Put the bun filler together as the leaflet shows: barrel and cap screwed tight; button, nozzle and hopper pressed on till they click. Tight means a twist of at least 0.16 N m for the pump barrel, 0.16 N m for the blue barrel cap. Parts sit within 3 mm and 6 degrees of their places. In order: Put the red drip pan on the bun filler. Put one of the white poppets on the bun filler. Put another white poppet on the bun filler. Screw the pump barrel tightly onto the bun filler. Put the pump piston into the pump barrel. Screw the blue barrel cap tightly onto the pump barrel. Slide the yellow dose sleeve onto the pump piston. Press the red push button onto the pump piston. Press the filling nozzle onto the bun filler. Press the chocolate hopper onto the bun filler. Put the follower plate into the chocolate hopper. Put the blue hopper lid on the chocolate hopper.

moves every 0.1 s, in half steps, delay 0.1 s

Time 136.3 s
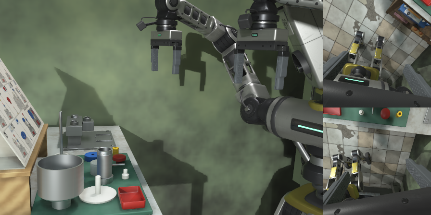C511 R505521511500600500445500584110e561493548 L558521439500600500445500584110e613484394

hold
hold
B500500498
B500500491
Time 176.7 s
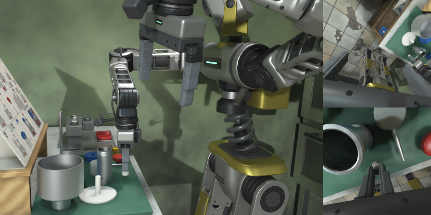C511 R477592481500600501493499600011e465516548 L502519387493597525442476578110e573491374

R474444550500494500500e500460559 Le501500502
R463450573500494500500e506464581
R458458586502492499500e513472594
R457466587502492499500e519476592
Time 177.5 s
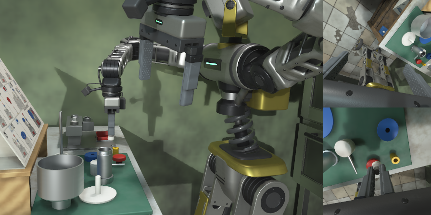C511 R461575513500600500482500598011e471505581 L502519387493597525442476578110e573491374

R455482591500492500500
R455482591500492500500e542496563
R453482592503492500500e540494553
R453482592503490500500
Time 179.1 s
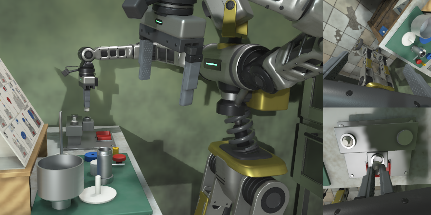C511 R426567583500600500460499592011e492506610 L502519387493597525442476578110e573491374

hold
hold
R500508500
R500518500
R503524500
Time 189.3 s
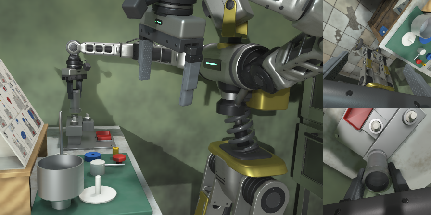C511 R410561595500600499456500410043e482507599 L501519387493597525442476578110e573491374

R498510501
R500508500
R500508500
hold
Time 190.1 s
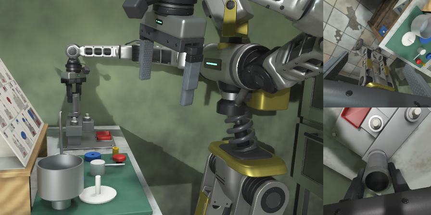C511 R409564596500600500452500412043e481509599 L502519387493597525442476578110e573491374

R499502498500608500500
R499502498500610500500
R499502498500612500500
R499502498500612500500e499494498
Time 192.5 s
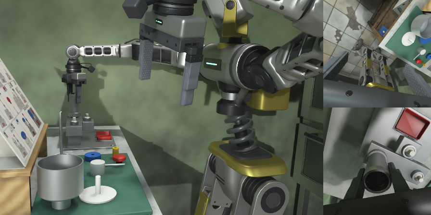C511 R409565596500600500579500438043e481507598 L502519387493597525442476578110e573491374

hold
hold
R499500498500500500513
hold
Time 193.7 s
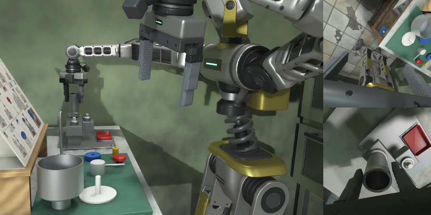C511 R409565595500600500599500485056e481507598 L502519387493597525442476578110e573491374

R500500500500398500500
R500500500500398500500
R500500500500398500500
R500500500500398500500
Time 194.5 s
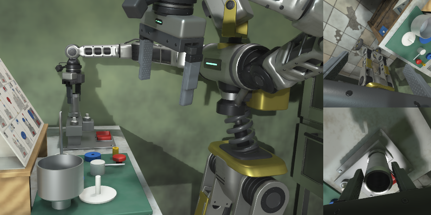C511 R409565595500600500526500597056e481507598 L502519387493597525442476578110e573491374

R500502500500398500500
R500500500500398500500
R500500500500398500500
R501500502500398500500e503496500
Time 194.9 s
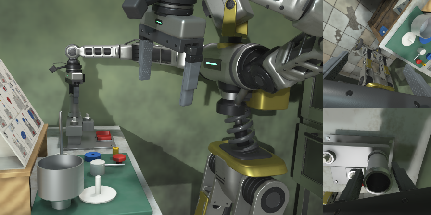C511 R409565595500600500442500582056e481508599 L502519387493597525442476578110e573491374

R500500500500398500500
R499498498500398500500
R500500500501398502500
R500500500501398502500
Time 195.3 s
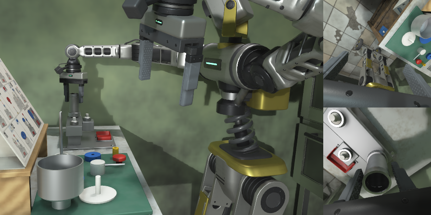C511 R409565595500600500402500518056e481508598 L502519387493597525442476578110e573491374

R501500502500398500500e500500500
R500500500500398500500
R497500500500406500500
R500500500500442500500
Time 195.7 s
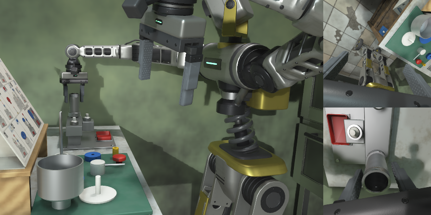C511 R409565595500600500417500444056e481508599 L502519387493597525442476578110e573491374

R500500500500480500500
hold
R500500500500500500476
hold
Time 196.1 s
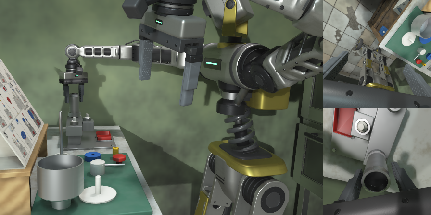C511 R409565595500600500428500431056e481509598 L502519387493597525442476578110e573491374

hold
hold
R499500498498508501500
R499500498498546501500e501496502
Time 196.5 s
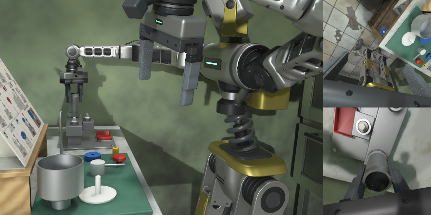C511 R409565596500600500427500431043e481509599 L502519387493597525442476578110e573491374

R498500497500588500500
R498500497500606500500
R498500497500610500500e502496499
R499500498500610500500
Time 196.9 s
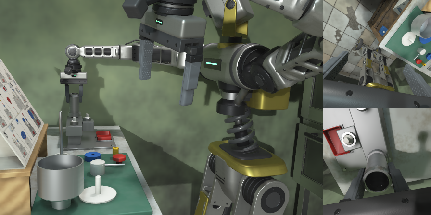C511 R409565596500600500401500489043e481508599 L502519387493597525442476578110e573491374

R499500498500610500500
R499500498500610500500
R498500497500610500500e498492497
R498500497500610500500
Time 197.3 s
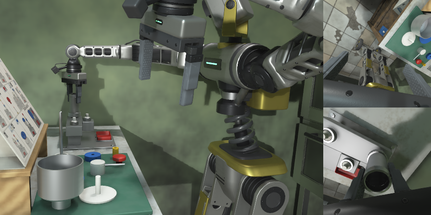C511 R409565596500600500426500567043e481508599 L502519387493597525442476578110e573491374

R498500497500610500500
R499500498500610500500
R499500498500610500500
R498500497500610500500e495496496
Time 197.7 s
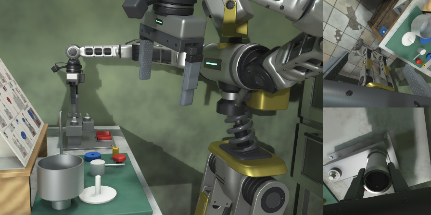C511 R409565596500600500500500600043e481508599 L502519387493597525442476578110e573491374

R498500497500610500500
R498500497500608500500
R498500497500608500500
R499500498500610500500e499496498
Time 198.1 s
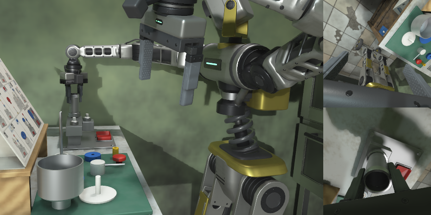C511 R409565596500600500574500567043e481507599 L502519387493597525442476578110e573491374

R499500498500610500500
R498500497500610500500
R498500497498610501500e496494498
R498500497498610501500
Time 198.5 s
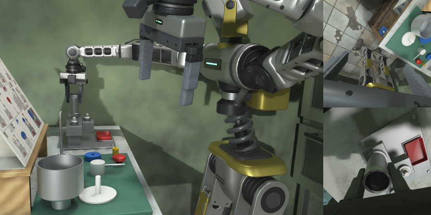C511 R409565596500600500599500490043e481507599 L502519387493597525442476578110e573491374

R498500497498610501500
R498500497498610501500
R498500497498602501500
R498500497498562501500
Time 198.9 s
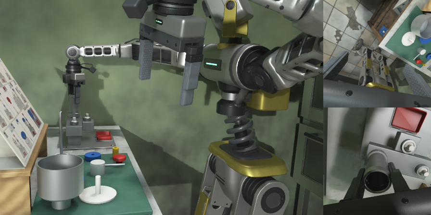C511 R409565596500600500559500420043e481507598 L502519387493597525442476578110e573491374

R498500497498522501500
hold
hold
R498500497498498501513
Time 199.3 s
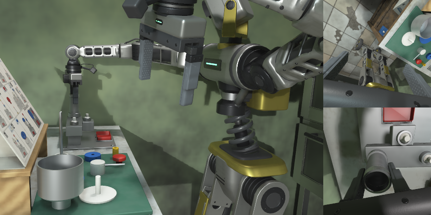C511 R409565596500600500543500410043e481507598 L502519387493597525442476578110e573491374

hold
hold
hold
R501502502500492500500
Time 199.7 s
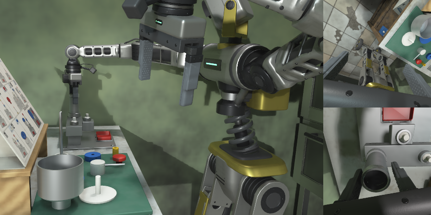C511 R409565595500600499544500410056e481507598 L502519387493597525442476578110e573491374

R501500502500456500500e500494500
R500500500500420500500
R500500500500402500500
R500500500500398500500
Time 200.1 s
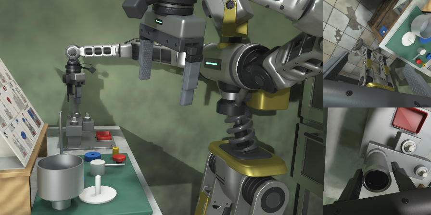C511 R409565595500600499576500435056e481506598 L502519387493597525442476578110e573491374

R498500501501398502500
R500500500501400502500e501496502
R500500500500400500500
R500498500500398500500
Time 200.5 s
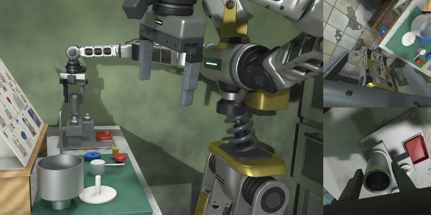C511 R409565595499600500600501507056e481507599 L502519387493597525442476578110e573491374

R501502502502398499500
R500500500500398500500
R500500500500398500500e499494498
R500500500500398500500
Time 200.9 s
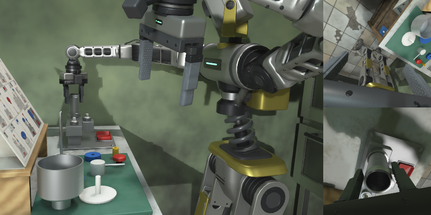C511 R409565595500600500573500568056e481508599 L502519387493597525442476578110e573491374

R499498498500398500500
R500500500500400500500
R500500500500400500500
R501500502500398500500
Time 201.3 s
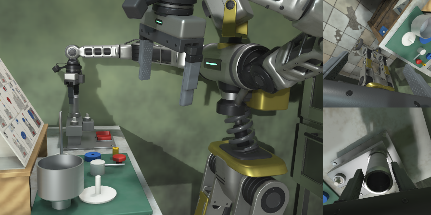C511 R409565595500600499495501600056e481507598 L502519387493597525442476578110e573491374

R500502500500398500500e502498499
R500500500501400502500
R500498500501398502500
R500500500500398500500
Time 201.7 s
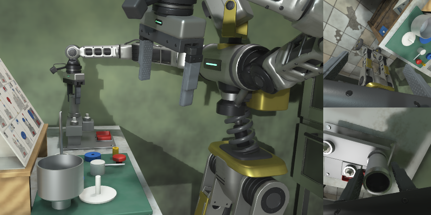C511 R409565595499600500426500568056e481508599 L502519387493597525442476578110e573491374

R500502500500400500500
R500500500500398500500e499494498
R501500502500398500500
R500500500501400502500
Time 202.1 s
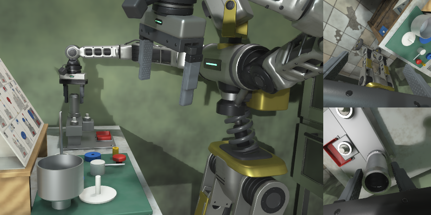C511 R409565596500600499400500497056e481508599 L502519387493597525442476578110e573491374

R500500500501400502500
R500500500500406500500
R500500500500440500500
hold
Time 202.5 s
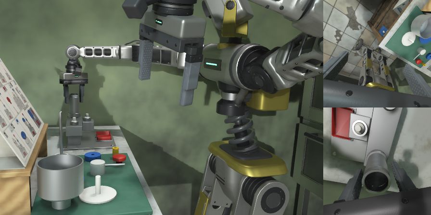C511 R409565596500600500426500433056e481509599 L502519387493597525442476578110e573491374

hold
R500500500500500500476
hold
hold
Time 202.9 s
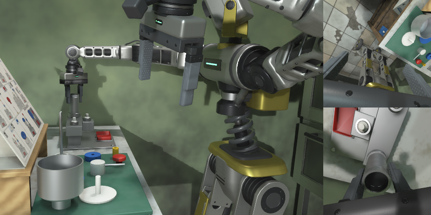C511 R409565595500600500429500429045e481509599 L502519387493597525442476578110e573491374

hold
R497500500500508500500
R497500500500548500500
R497500500500588500500e498492497
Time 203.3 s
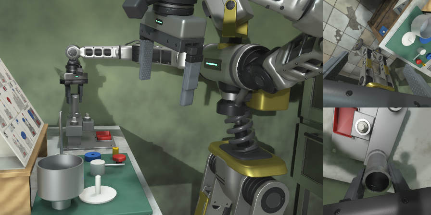C511 R409565596500600500427500431043e481509599 L502519387493597525442476578110e573491374

R497500500500606500500
R497500500500612500500
R497500500500612500500
R499500498500610500500
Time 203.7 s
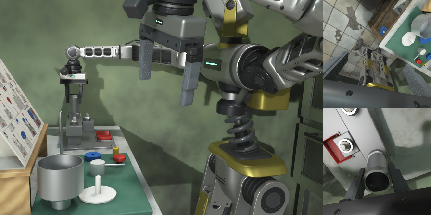C511 R409565596500600500400500509043e481508599 L502519387493597525442476578110e573491374

R499500498500612500500e496494498
R499500498500612500500
R499500498500610500500
R499500498500610500500
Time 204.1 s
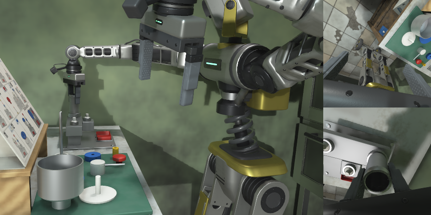C511 R409566596500600500440500580043e481508599 L502519387493597525442476578110e573491374

R499500498500610500500e499498498
R499500498500610500500
R499500498500610500500
R499500498500610500500e498492497
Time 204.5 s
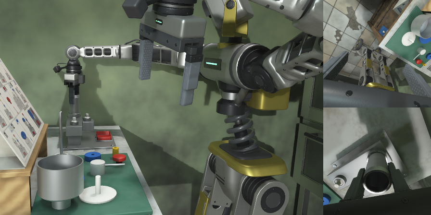C511 R409566596500600500520500598043e481508599 L502519387493597525442476578110e573491374

R499500498500608500500
R498500497500608500500
R498500497498610501500
R498500497498610501500
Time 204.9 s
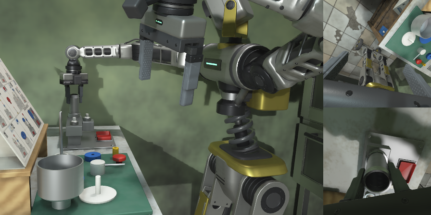C511 R409566596500600500586500551043e481507598 L502519387493597525442476578110e573491374

R498500497498610501500
R498500497498610501500e500494500
R498500497498610501500
R498500497500610500500
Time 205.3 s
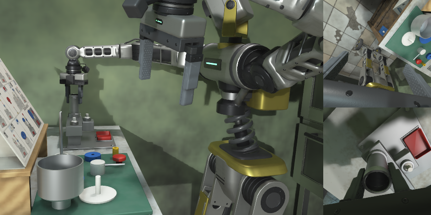C511 R409566596500600500598500480043e481507599 L502519387493597525442476578110e573491374

R498500497500608500500
R498500497500600500500e498494497
R498500497500564500500
hold
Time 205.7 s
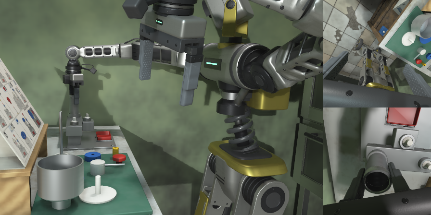C511 R409566596500600500549500413043e481506598 L502519387493597525442476578110e573491374

hold
hold
R500500500500500500500
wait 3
R499500498500500500513
hold
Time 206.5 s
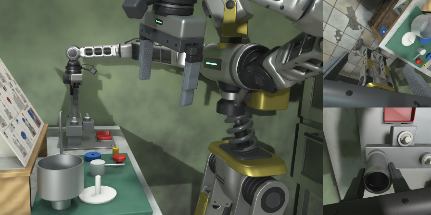C511 R409566596500600500544500410043e481506598 L502519387493597525442476578110e573491374

hold
hold
R500500500500482500500
R500500500500442500500
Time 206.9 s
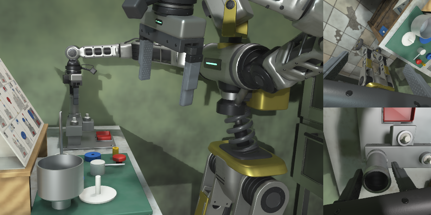C511 R409566596500600500544500410056e481506598 L502519387493597525442476578110e573491374

R500500500500410500500
R500500500500400500500
R498500501500398500500e502500499
R498500501500398500500
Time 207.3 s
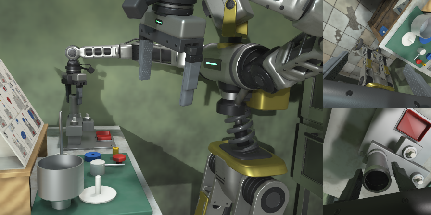C511 R409566595500600500581500442056e481507599 L502519387493597525442476578110e573491374

R499500498500398500500
R502502499500396500500
R500500500500396500500e503498500
R501500502500398500500
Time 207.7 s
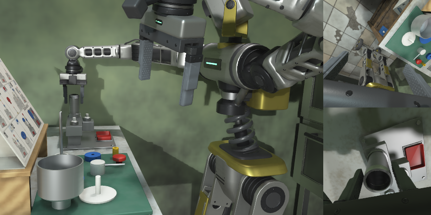C511 R409566595500600500597500526056e481508599 L502519387493597525442476578110e573491374

R500500500500398500500
R500500500500398500500
R500500500500398500500e499496498
R500500500500396500500
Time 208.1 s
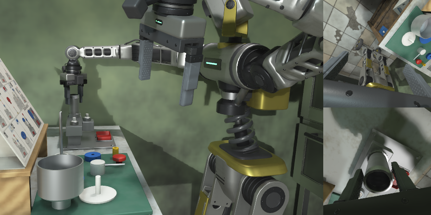C511 R409566595500600500551500586056e481508599 L502519387493597525442476578110e573491374

R500500500500396500500
R500500500500398500500
R498500501500398500500
R500500500501398502500e498496501
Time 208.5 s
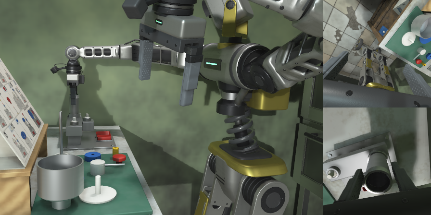C511 R409566595500600500484500599056e481508598 L502519387493597525442476578110e573491374

R500500500501398502500
R500500500500396500500
R500500500500396500500
R500500500500398500500
